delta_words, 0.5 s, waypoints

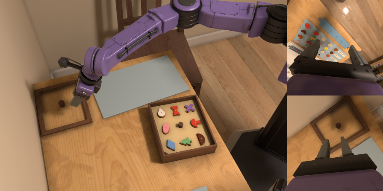R -226 806 604, -47 88 3, 6 0 100, 36. L 319 666 188, 0 100 0, 80 0 -59, 94. Base. Camera 1694, 0 80 61, 100 0 0

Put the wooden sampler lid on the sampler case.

R left 65 down 11 away 23 tipleft 7 L right 0 tipaway 0 B500500500
